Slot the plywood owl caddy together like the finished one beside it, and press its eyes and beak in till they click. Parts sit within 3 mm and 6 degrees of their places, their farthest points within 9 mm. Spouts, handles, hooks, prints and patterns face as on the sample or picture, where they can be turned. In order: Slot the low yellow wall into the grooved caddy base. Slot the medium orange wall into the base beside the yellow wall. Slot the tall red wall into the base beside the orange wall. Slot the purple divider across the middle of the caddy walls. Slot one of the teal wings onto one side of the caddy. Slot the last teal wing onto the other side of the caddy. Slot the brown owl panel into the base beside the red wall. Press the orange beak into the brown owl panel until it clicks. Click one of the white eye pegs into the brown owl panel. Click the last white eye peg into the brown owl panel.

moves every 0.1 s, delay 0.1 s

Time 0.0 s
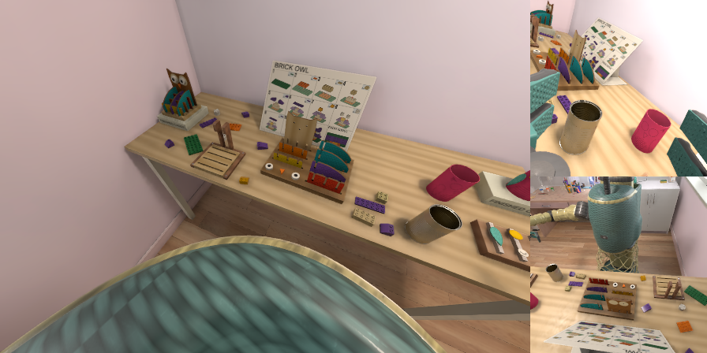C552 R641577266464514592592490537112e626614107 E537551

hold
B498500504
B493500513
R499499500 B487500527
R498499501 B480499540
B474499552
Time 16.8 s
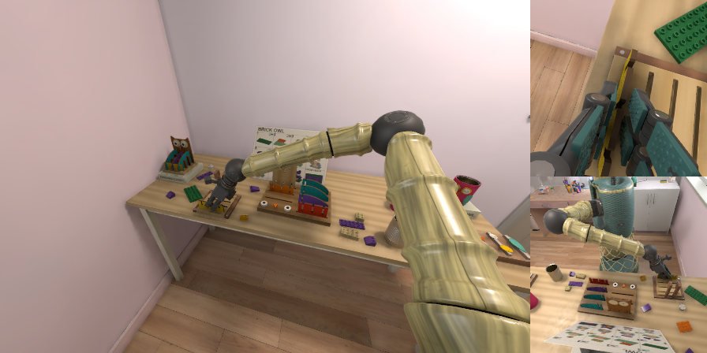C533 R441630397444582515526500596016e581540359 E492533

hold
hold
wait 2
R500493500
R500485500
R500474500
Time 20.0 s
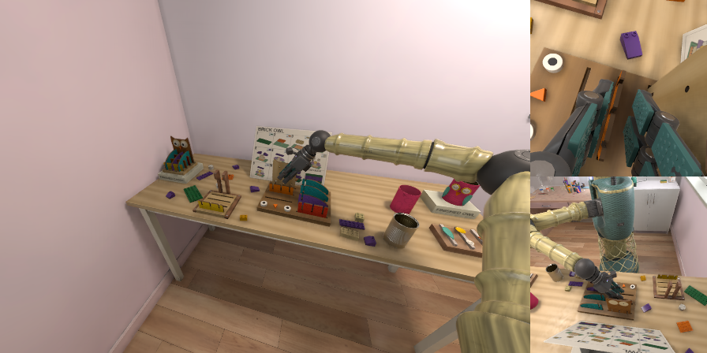C533 R522613426445581518531500595024e639555332 E492533

R498527501
R498528500
R499524499
R500516499
R500508499
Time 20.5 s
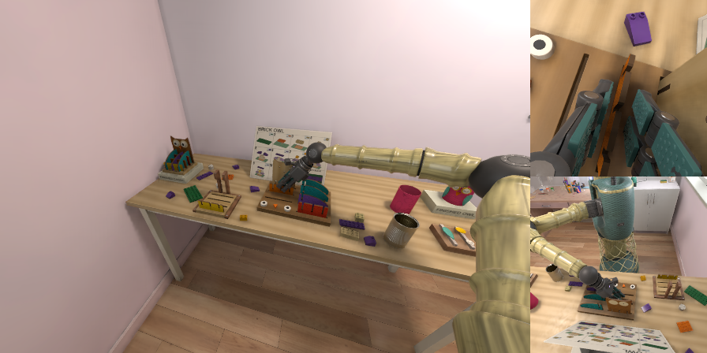C533 R521626426445582518531499595024e638559334 E492533

hold
hold
R500499500500500500476
hold
hold
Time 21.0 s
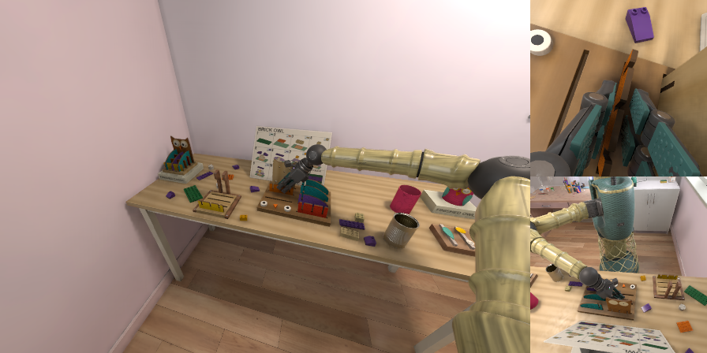C533 R521627426445582518531499595008e638560334 E492533

R499500500
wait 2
R499494500
R499487500
R500476500
R497469499
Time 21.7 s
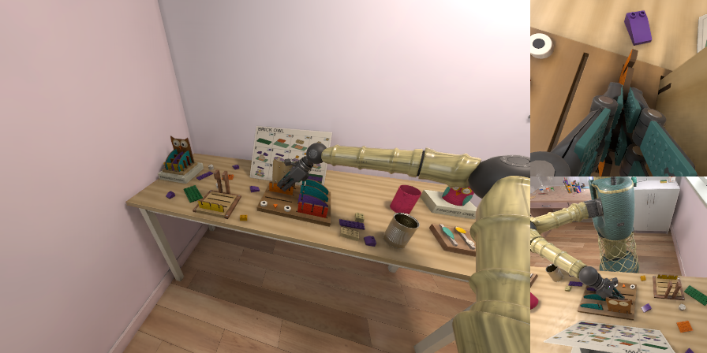C533 R521625426445582518531499595005e638559333 E492533

R483470495
R466476491
R455485488
R451492487
R451497487500499500500
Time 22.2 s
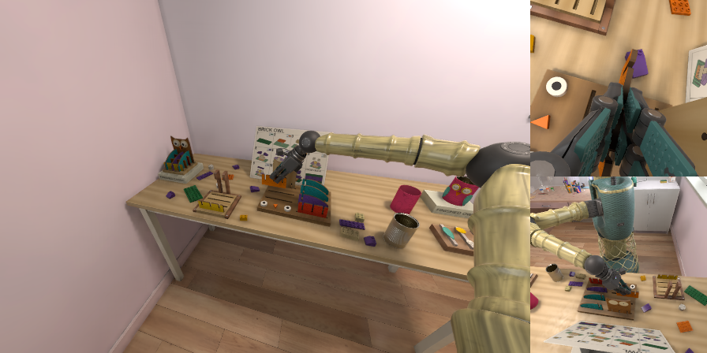C533 R509612423445582518531499595005e632551336 E492533

R450499486
R450500486
R450500486500499500500
R450502487
R450503487500499501500
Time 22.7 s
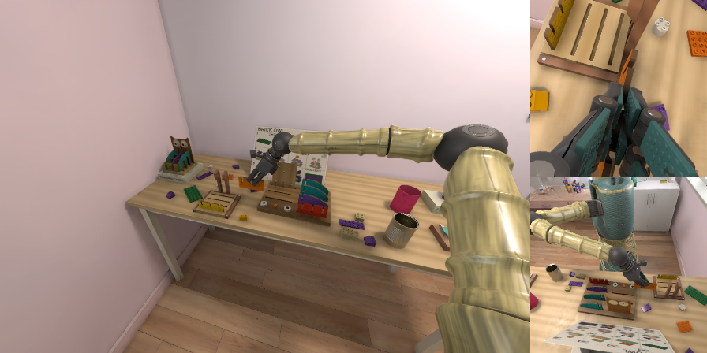C533 R482611416446582517529500596005e615544346 E492533

R451504486
R452505486500499501500
R453508487500499500500
R455511488
R463513490
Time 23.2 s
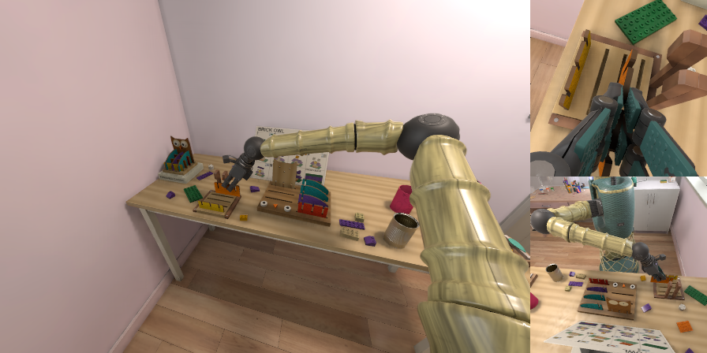C533 R456614409445582516527500596005e595540355 E492533

R474514492
R486513495
R494510498
R497505499500499500500
hold
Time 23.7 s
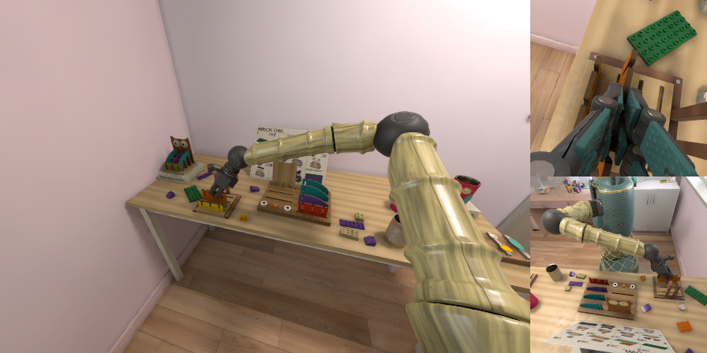C533 R443621406445582516527500596005e584541358 E492533

hold
R500500500
R501500500
hold
R501500500
R501500500
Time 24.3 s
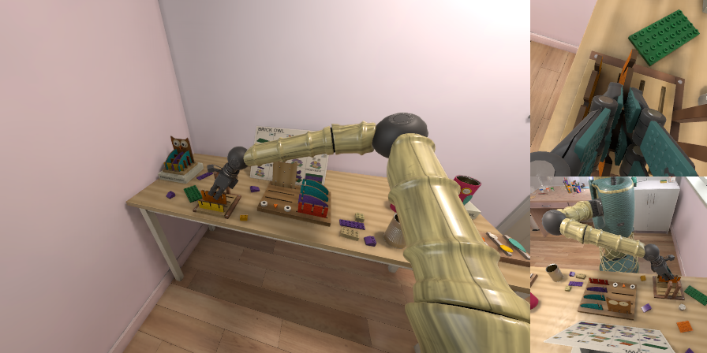C533 R443622406445582515527500596005e584541359 E492533

hold
hold
hold
R500504499501500502500
R500509498
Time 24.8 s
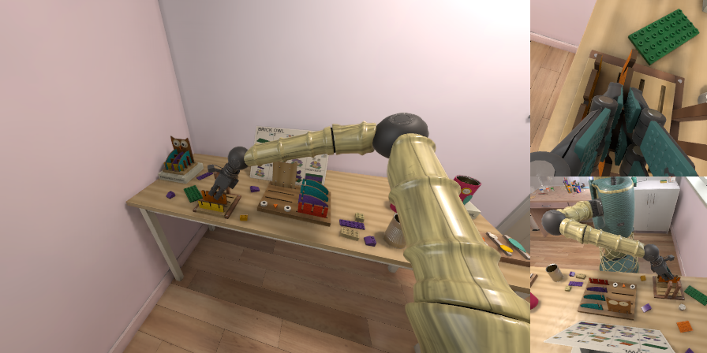C533 R443622406444582515526500596005e584541359 E492533

R500510498501501502500
R499507499
R499506500500500499500
R499506500
R499508500500500499500
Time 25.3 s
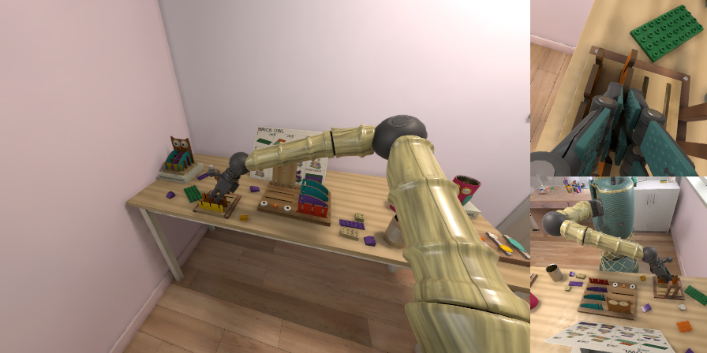C533 R443626406443581516527499596005e584543359 E492533

R498508500
hold
hold
hold
R499503500500500500510
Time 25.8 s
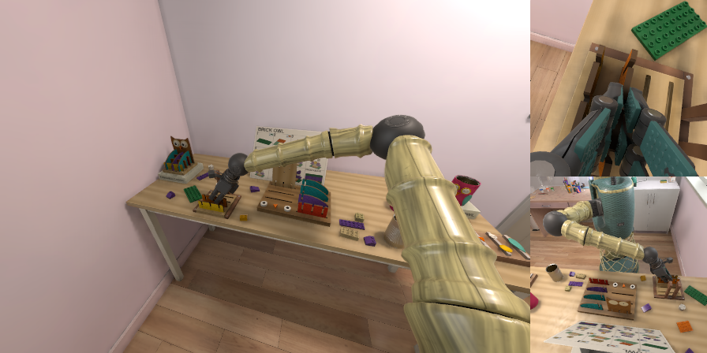C533 R443627406444581517527499596005e583543360 E492533

R499502500
R499501500
R500498500500500501500
R501498500
hold
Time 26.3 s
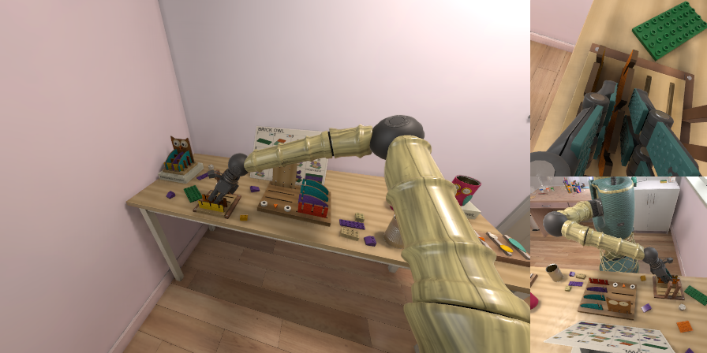C533 R443628405444581516527499596016e583543360 E492533

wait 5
R499499500
Re498495499
hold
hold
R500495500
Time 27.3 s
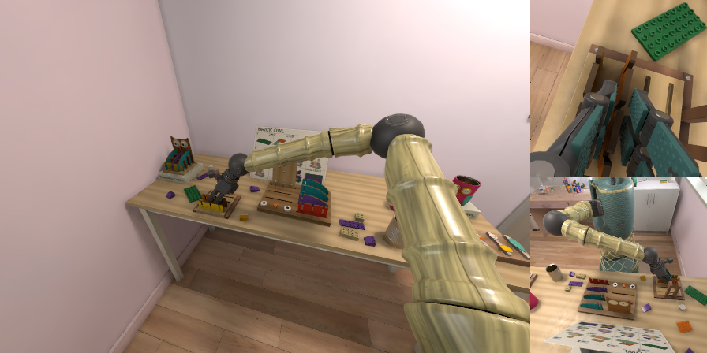C533 R443627406444581516527499596016e583542359 E492533

R500487500
R500474500
R503467499
R519468496
R536474493500500500508
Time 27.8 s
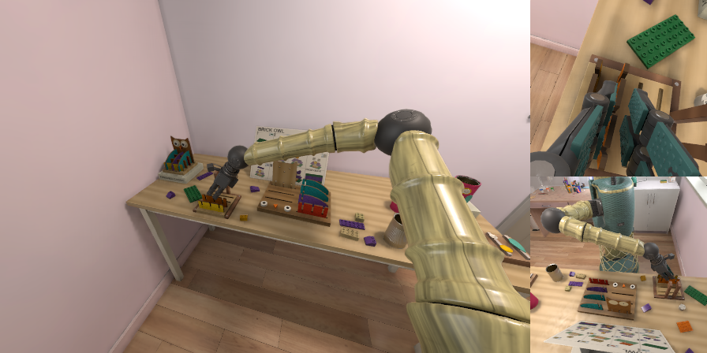C533 R443618405444581517527499596016e585538357 E492533

R549483492
R552490491
R553495491
R553496491499501499500
R554497491
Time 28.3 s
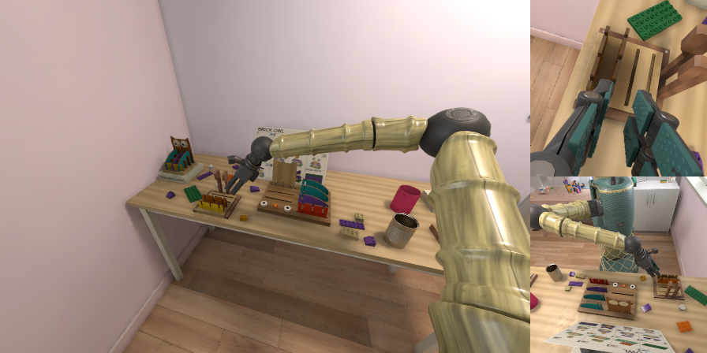C533 R468609401444581517527499596024e609537347 E492533

R555498491
R556498491500501500500
R555498491
R554498491
R553499491
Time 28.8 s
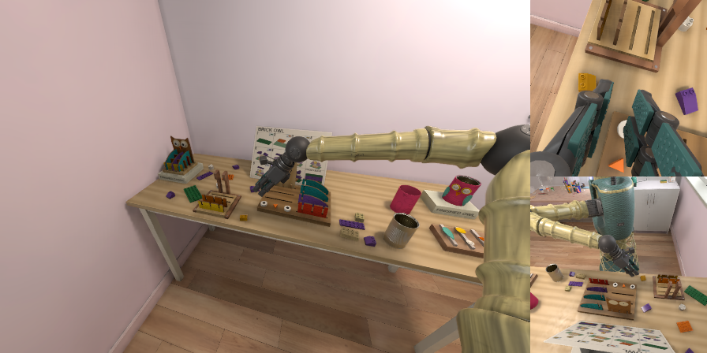C533 R497608396444581518529498596024e634542331 E492533

R554499491499501499500
R555499491
R555500491
R554501491
R552504491500501500500
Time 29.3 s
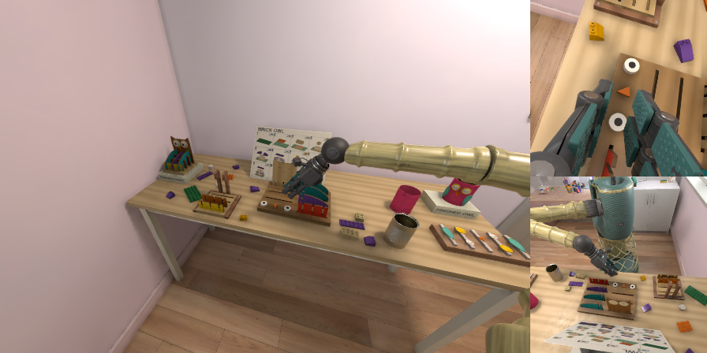C533 R526607391445581519530499595024e656552311 E492533

R550507492
R542511493499500499500
R532514495499500499500
R518514497
R507511499
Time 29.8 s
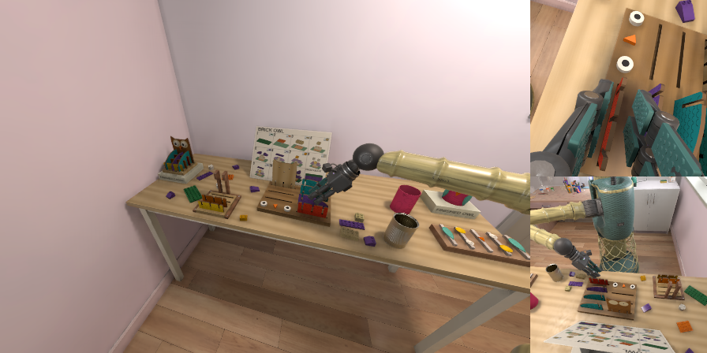C533 R550611387445581519531499595024e668563292 E492533

R501506500
R500502500
hold
hold
R499506501500500499500
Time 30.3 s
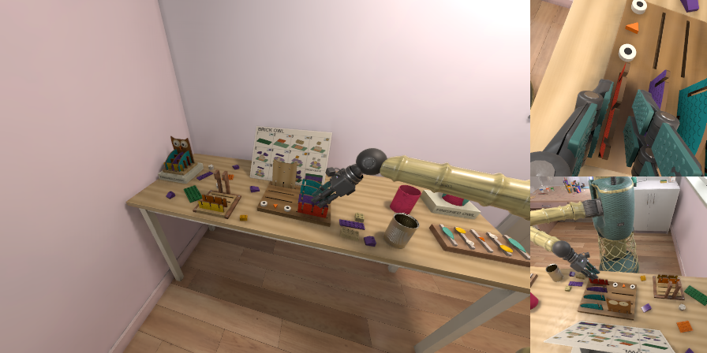C533 R552614386445581519531499595024e669565291 E492533

R500513501
R500517501500499499500
R499517500
R499515500
R499511500
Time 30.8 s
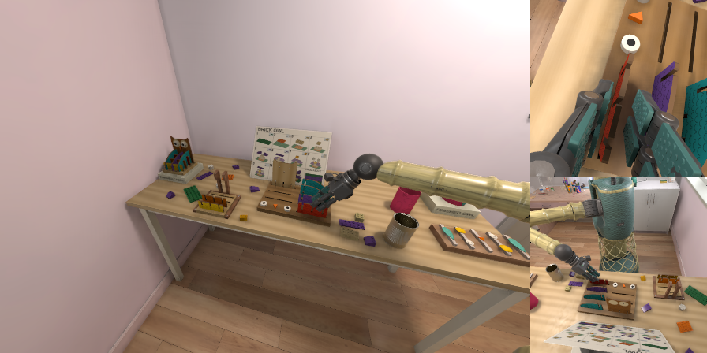C533 R552621387446582518530499595024e669565292 E492533

R501505500
hold
R500500499
R499500499500500500476
hold
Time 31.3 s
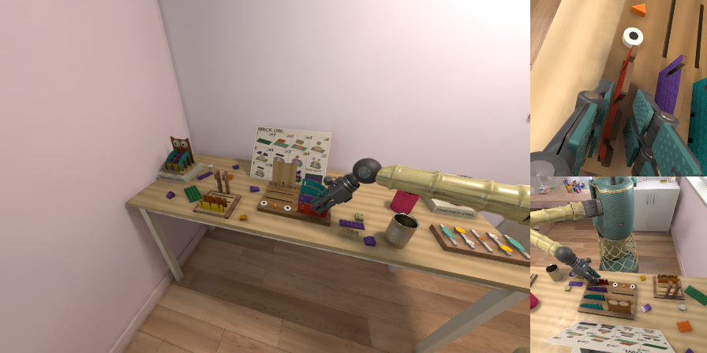C533 R553624387446582518530499595024e669566292 E492533

hold
hold
hold
hold
hold
hold
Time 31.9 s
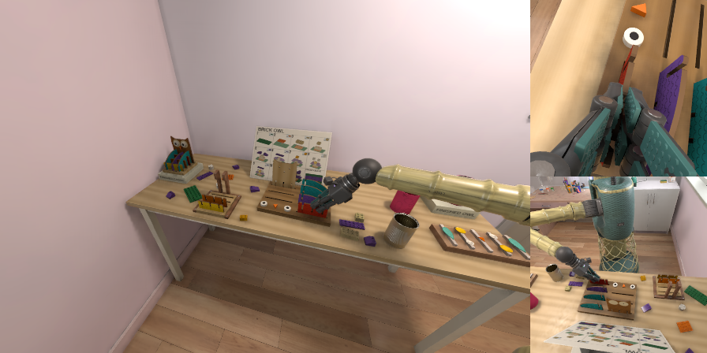C533 R553624387446582518530499595005e669566292 E492533

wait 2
R499493500
R499485500
R499475500
R496468501
R481469504
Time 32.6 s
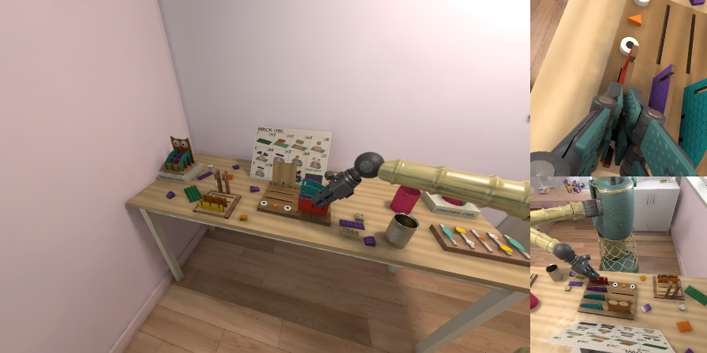C533 R552617387446582519530499595005e669565292 E492533

R464477508e482480528
R451486512e475478538
R448493512
R447497512
R447499512
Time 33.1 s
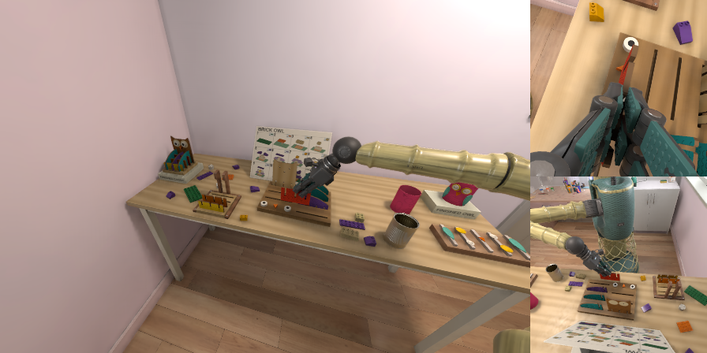C533 R531608392446582518530499595005e659554307 E492533

R446500513500499501500
R447501512
R447502512
R446502512501499500500
R446502513
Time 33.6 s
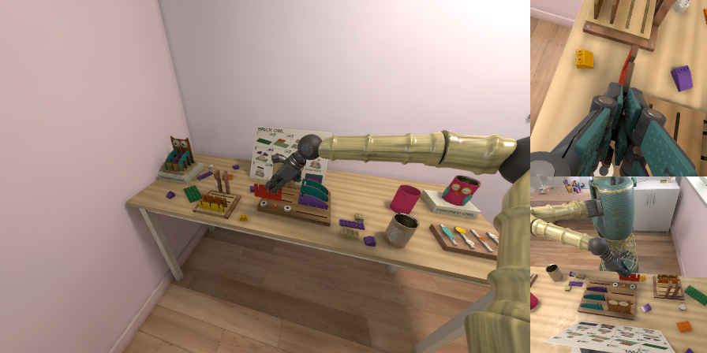C533 R502608399445582517529500596005e639544328 E492533

R447502513
R448502512
R448502513
R448503513501499501500
R448505513
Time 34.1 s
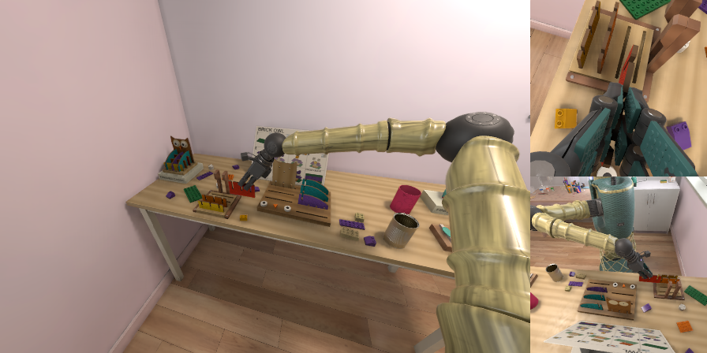C533 R474609406445582516528500596005e614538344 E492533

R450508513
R452511512
R460514510
R471516507
R485514504
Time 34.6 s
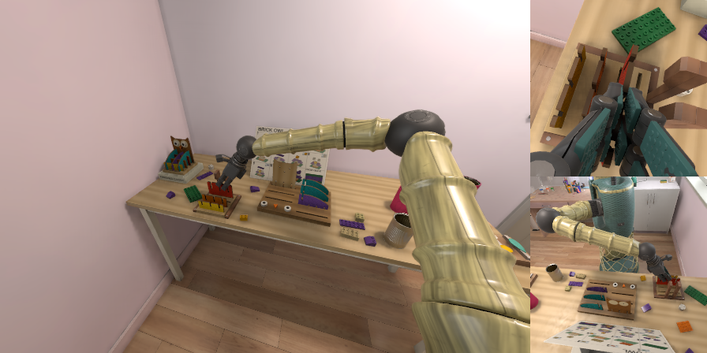C533 R450615412445582516527500596005e590539356 E492533

R494510502
R499505501500500500500
hold
hold
hold
R502504500500499501500
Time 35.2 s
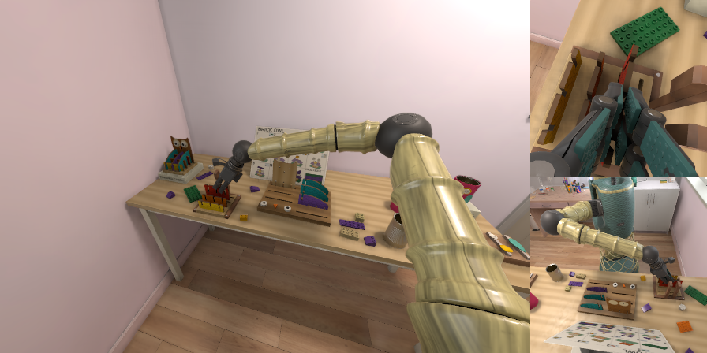C533 R447618413445582516527499596005e586541358 E492533

R503509500500499502500
R502510500
R500507500
R499506499
R499507499500500499500
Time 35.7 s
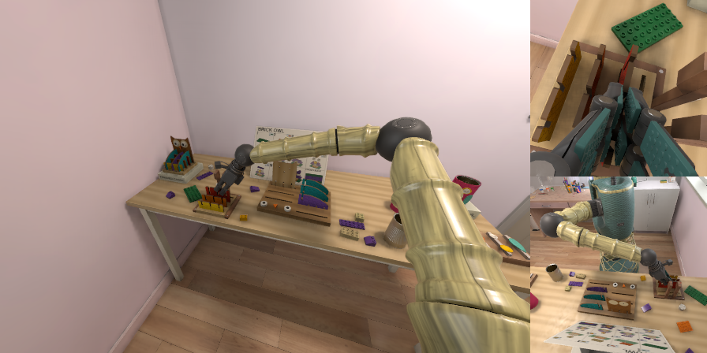C533 R448622413443581515526500597005e587544359 E492533

R499508500
R498508500499500499500
R499507500
hold
hold
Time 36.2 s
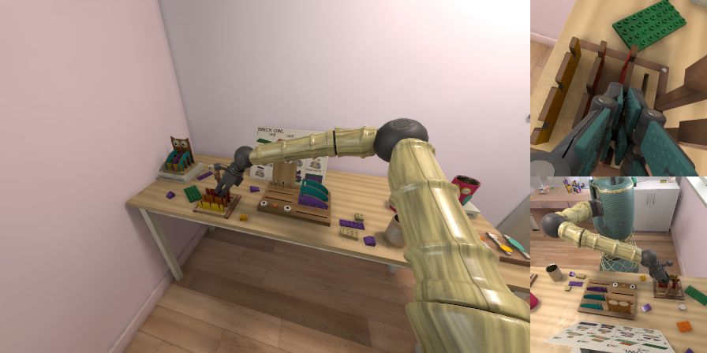C533 R447624413444581515526500597005e586545359 E492533

R499507500
R498508500
hold
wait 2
R499504500500500500510
R500501499
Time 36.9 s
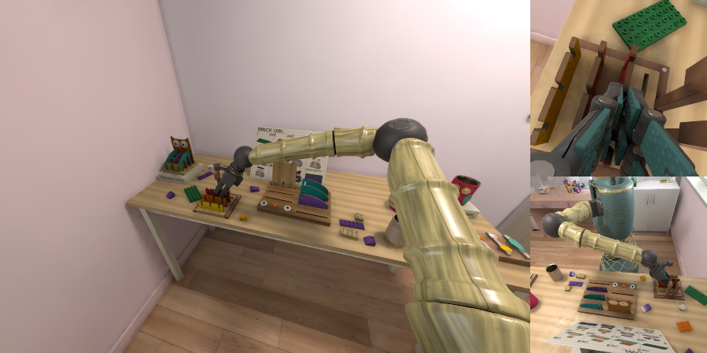C533 R447624413444582515526500596005e585545360 E492533

R501500500
hold
hold
hold
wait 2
R500494500
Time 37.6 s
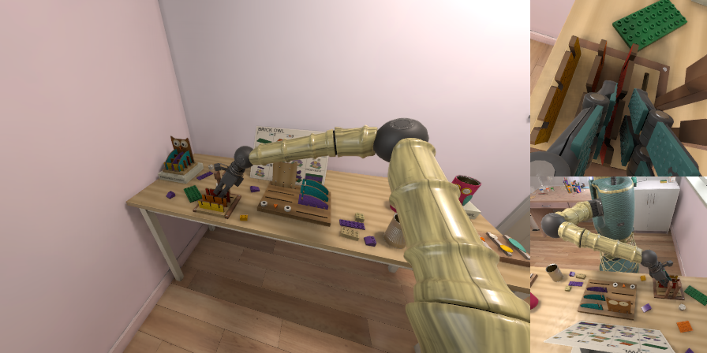C533 R447624413444582515526500597016e586545359 E492533

R500487500
R500476500
R501468499
R508461499
R518461498500500500508
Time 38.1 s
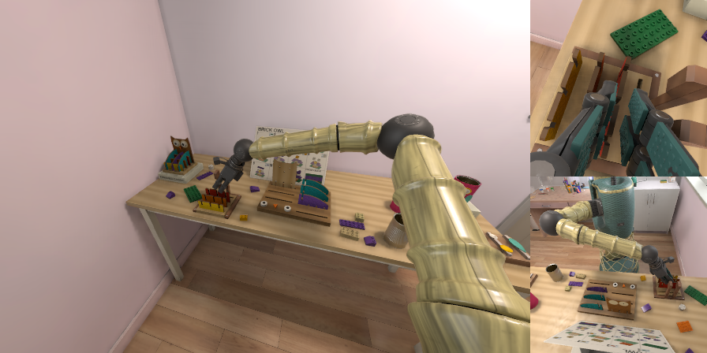C533 R448615413444582515526500596016e587541357 E492533

R533468497
R544480495
R549488495
R551492495
R552495495499501499500
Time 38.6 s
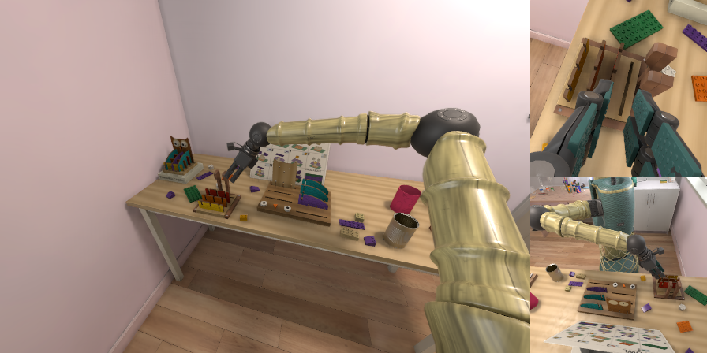C533 R466600411444581516526499596024e605537349 E492533

R552497495
R553498494500501500500
R553499494
R553499495
R552499495499501499500
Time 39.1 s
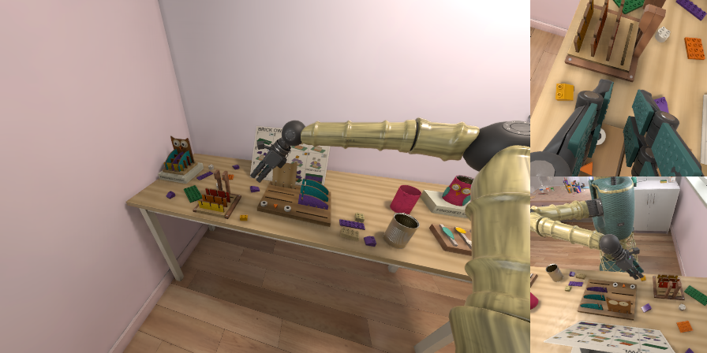C533 R495598408444581517528499596024e629541336 E492533

R552499495
R552498494
R553499495
R552500495500501500500
R551502495
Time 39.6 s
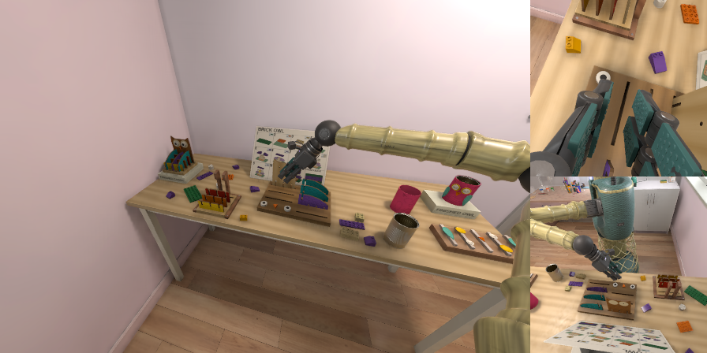C533 R523598405445582517529499596024e648549319 E492533

R551505495
R548511495
R542517496
R527524497
R511526499
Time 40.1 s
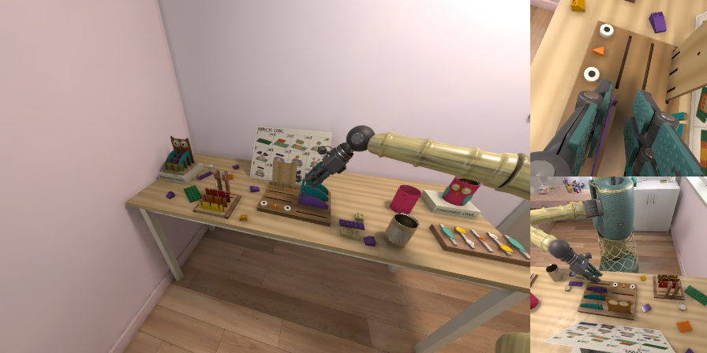C533 R549602402445581518530499595024e662558303 E492533

R501521500
R499513500
R500506499
hold
hold
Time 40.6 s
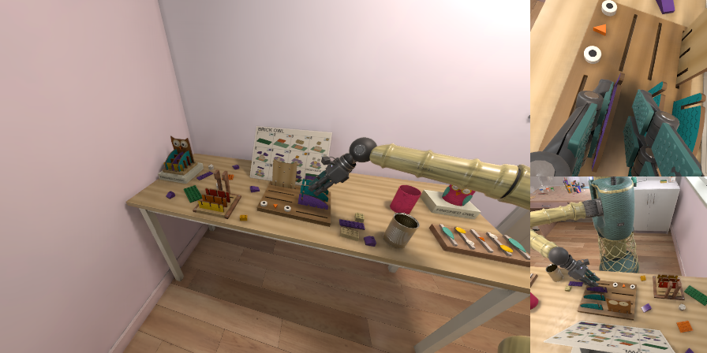C533 R553612402445582518530499595024e664562302 E492533

hold
hold
R497506500
R496513499500501500500
R497517499
R499517499
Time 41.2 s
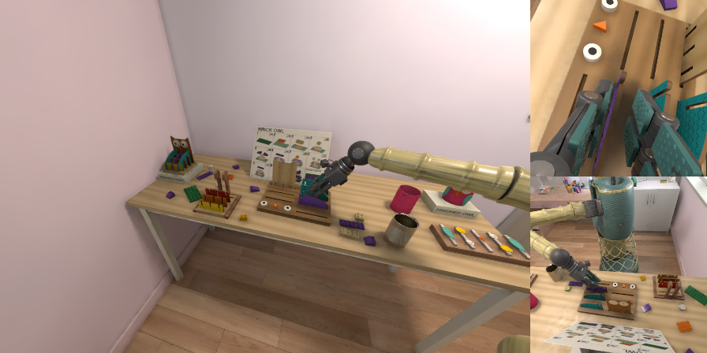C533 R552615402445582518531499595024e664562302 E492533

R500515499
R500512499
R500506499
hold
R499499500500500499500
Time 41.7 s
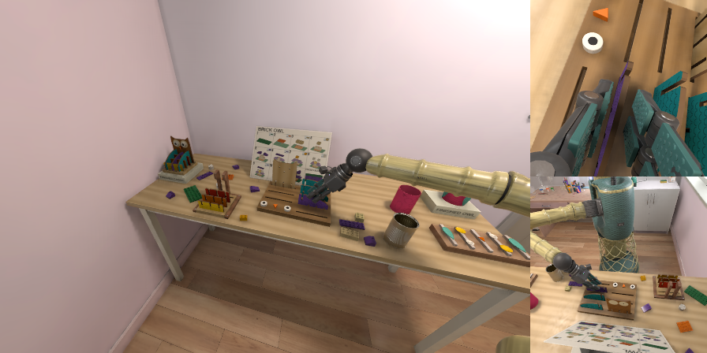C533 R552621402445582518531499595024e664564302 E492533

R499499500500500499476
hold
hold
hold
hold
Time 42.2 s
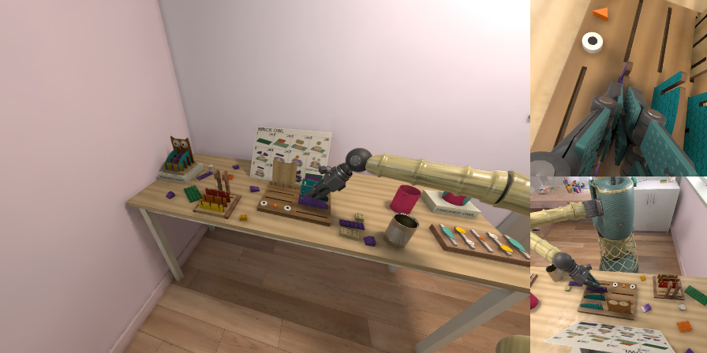C533 R552621402446582518531499595005e663564303 E492533

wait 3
R500494500
R500487500
R499477500
R496469500500501500500
R484465501500505500500
R471466502500509500500
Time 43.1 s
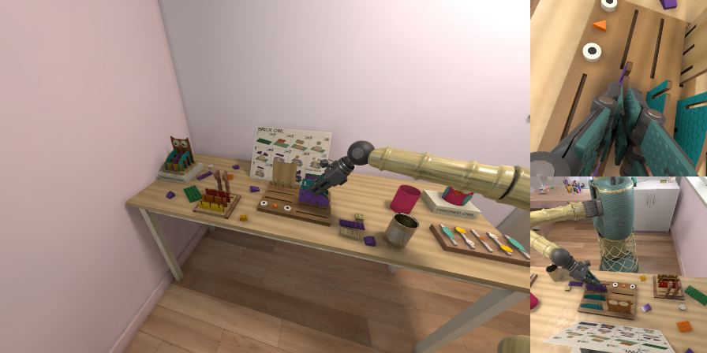C533 R551613402446582519531499595005e663561302 E492533

R461472503500513500500
R457477504500517500500
R456481504500519500500
R456484503501519500500e473471523
R455484503501519500500
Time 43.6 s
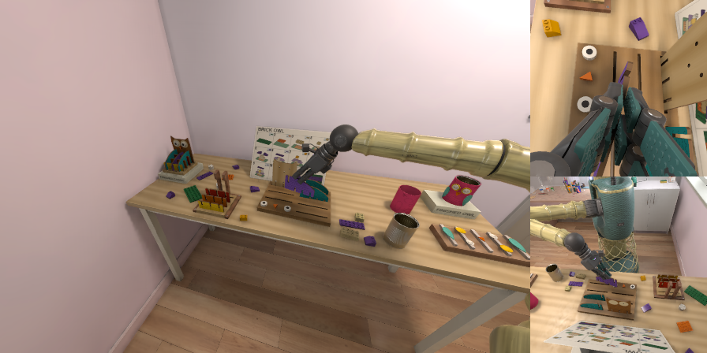C533 R532598404452582531555500584005e654547311 E492533

R455485503500519500500
R455485504500519500500
R454486503501519500500
R454486503501519500500
R455486503500519500500
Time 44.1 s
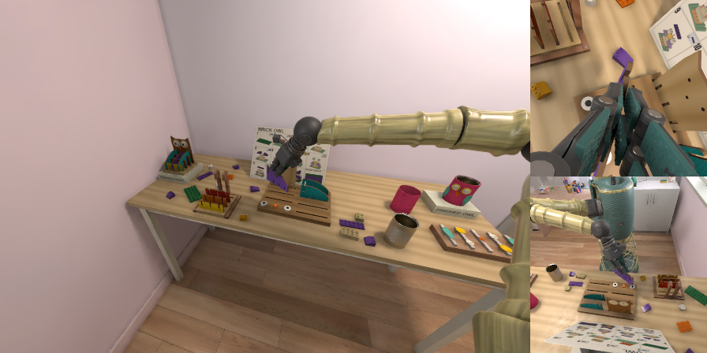C533 R508591406466582546580500560005e633528325 E492533

R455485504500518500500
R455486503501519500500e443471518
R455486503501519500500
R455486503500519500500
R455486503500519500500
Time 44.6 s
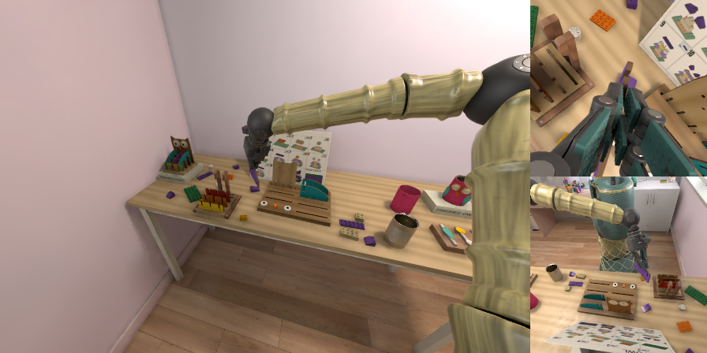C533 R484583408484582555596500529005e603511335 E492533

R454487503501519500500
R454488503501518500500
R454489503501518500500
R455492503501518500500
R455497502500517500500
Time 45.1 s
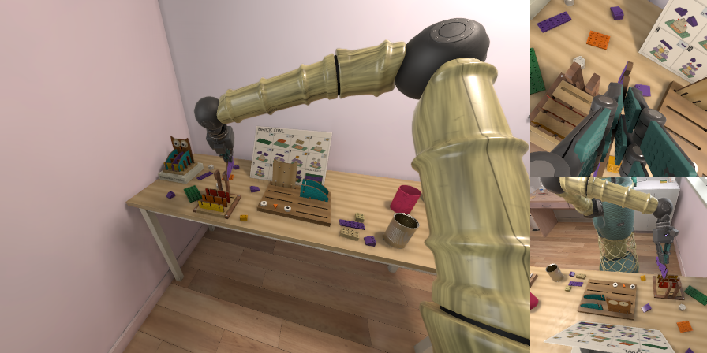C533 R459577410503582557600500494005e568501340 E492533

R461511502500513500500
R471527502501508500500
R485540501501504500500
R495545500
R499541499
